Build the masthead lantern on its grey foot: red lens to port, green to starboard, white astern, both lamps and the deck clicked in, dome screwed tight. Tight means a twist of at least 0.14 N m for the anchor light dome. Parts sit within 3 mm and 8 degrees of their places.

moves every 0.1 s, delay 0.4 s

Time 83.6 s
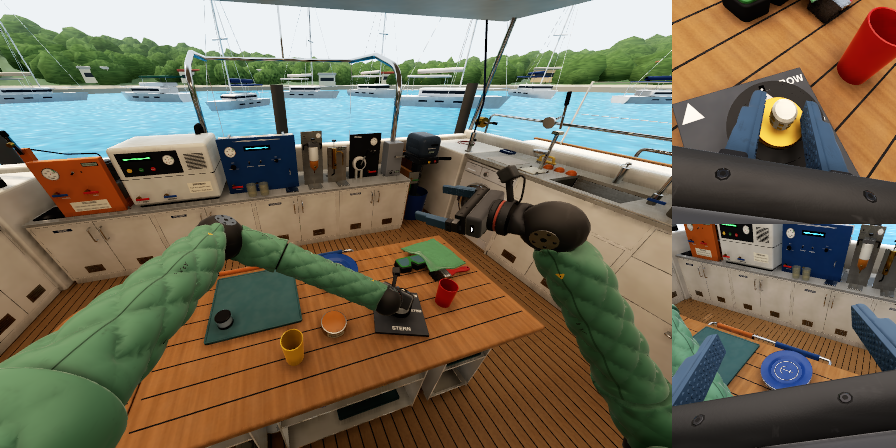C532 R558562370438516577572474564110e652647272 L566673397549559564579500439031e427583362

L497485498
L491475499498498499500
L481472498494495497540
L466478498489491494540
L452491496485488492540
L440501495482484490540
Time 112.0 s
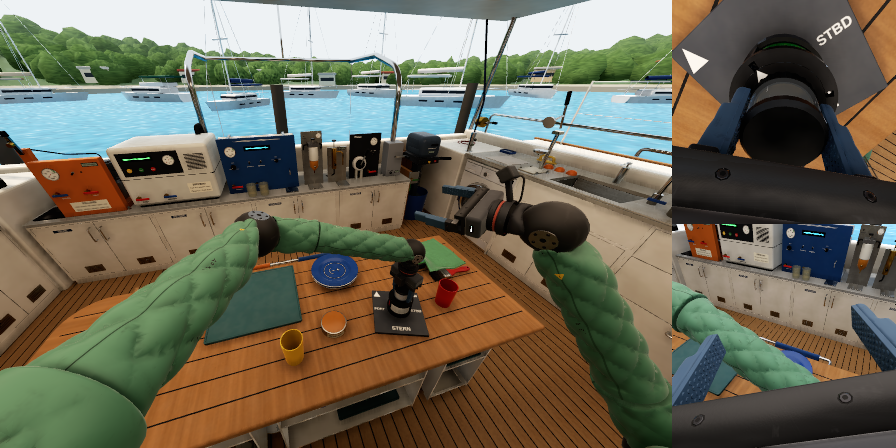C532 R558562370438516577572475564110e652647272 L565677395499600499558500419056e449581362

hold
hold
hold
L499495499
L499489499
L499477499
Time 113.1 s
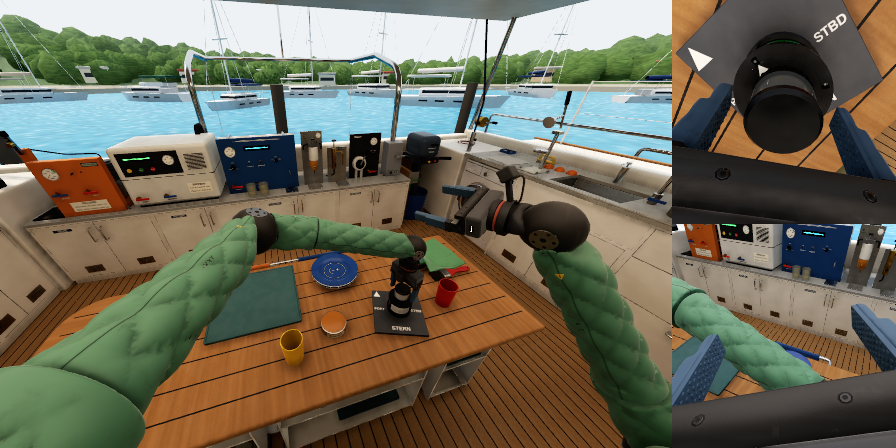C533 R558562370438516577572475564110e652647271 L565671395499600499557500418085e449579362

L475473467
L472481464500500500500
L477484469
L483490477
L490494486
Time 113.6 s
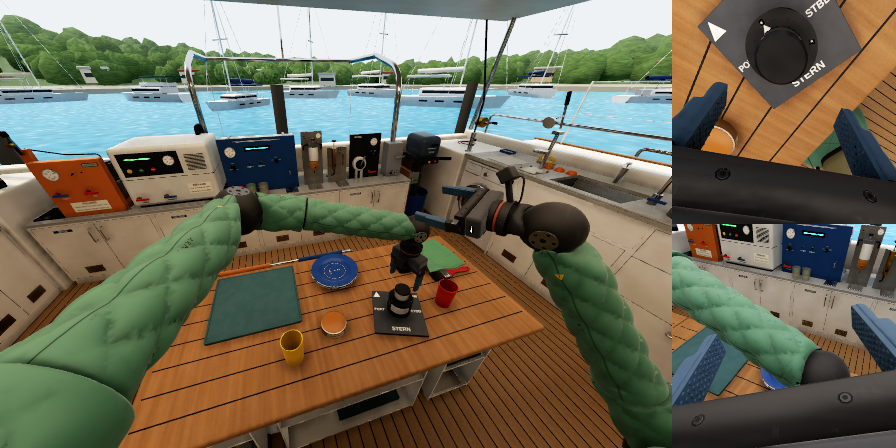C532 R558562370438516577572474564110e652647271 L560650388500600499557500418104e441565364

L496498494
hold
hold
hold
hold
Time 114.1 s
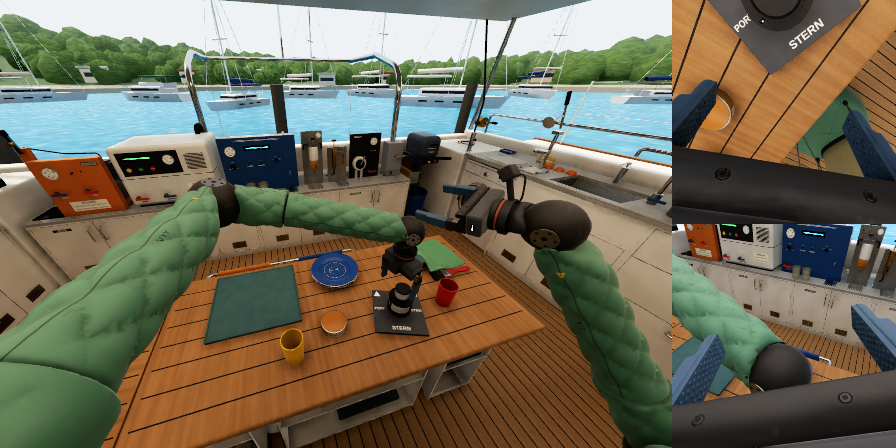C532 R559562370438516577572474564110e653647272 L552644377500600500557500418110e429560364

hold
hold
hold
hold
hold
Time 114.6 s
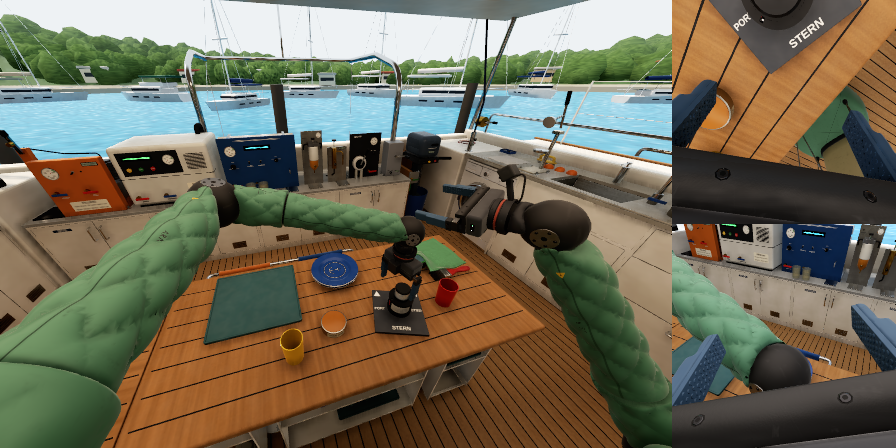C532 R558562370438516577572474564110e652647272 L551644377500600499557500418110e429560364

hold
hold
hold
hold
hold
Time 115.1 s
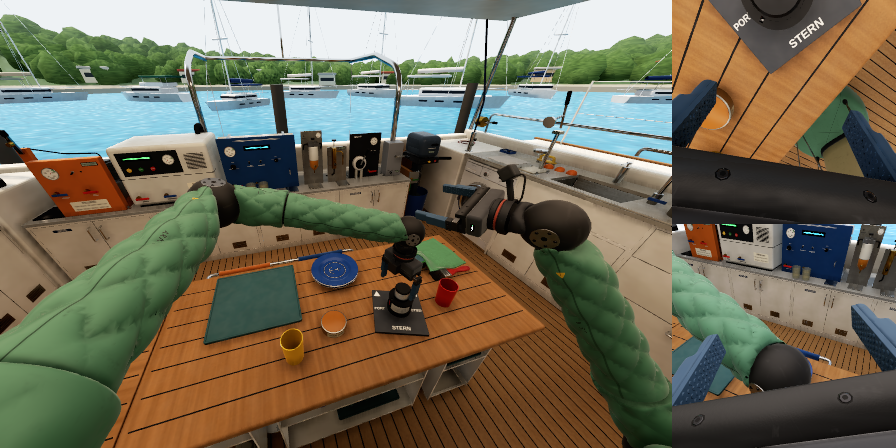C532 R558562370438516577572475564110e652647272 L551644377500600499557500418110e429560364

hold
hold
hold
hold
hold
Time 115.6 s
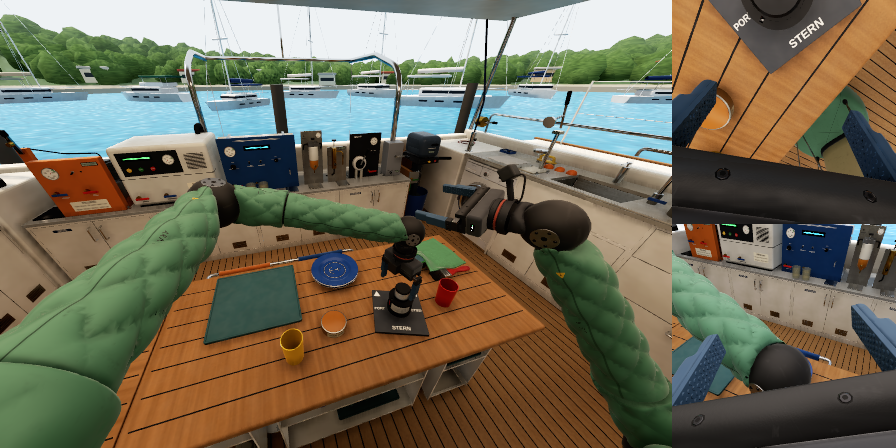C532 R558562370438516577572475564110e652647272 L551644377500600499557500418110e429560364

done
